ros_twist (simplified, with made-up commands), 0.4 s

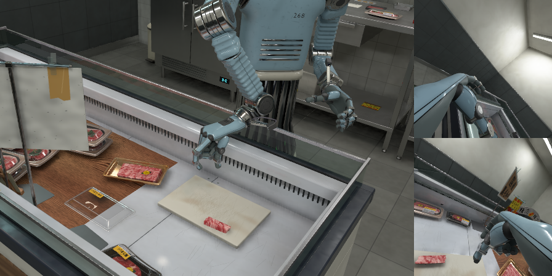R 459 -303 174, 19 -12 -98, 33 -93 17, 22, tips 17 56 128, 16 118 127, 7 69 80, -10 63 69, -21 61 60. L 385 63 311, 37 -93 -3, -93 -37 2, 108, tips 16 -23 126, 25 -155 127, 7 -155 127, -11 -156 122, -28 -156 103. Camera 1471 -508 865, -85 16 -50, 16 99 6

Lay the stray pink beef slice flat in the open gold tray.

right_twist: {linear: {x: 0.138, y: 0.027, z: -0.101}, angular: {x: -0.08, y: 0.41, z: 0.54}}
right_gripper: {position: 0.020}
right_thumb: {thumb_x: 0.001, thumb_y: 0.002, thumb_z: 0.002}
right_index: {index_x: 0.000, index_y: 0.000, index_z: 0.000}
right_middle: {middle_x: 0.000, middle_y: 0.000, middle_z: -0.002}
right_ring: {ring_x: -0.001, ring_y: -0.001, ring_z: 0.001}
right_little: {little_x: 0.001, little_y: 0.001, little_z: -0.003}
left_twist: {linear: {x: 0.000, y: 0.000, z: 0.000}, angular: {x: 0.00, y: 0.00, z: 0.00}}
left_gripper: {position: 0.108}
left_thumb: {thumb_x: 0.000, thumb_y: 0.000, thumb_z: 0.000}
left_index: {index_x: 0.000, index_y: 0.000, index_z: 0.000}
left_middle: {middle_x: 0.000, middle_y: 0.000, middle_z: 0.000}
left_ring: {ring_x: 0.000, ring_y: 0.000, ring_z: 0.000}
left_little: {little_x: 0.000, little_y: 0.000, little_z: 0.000}
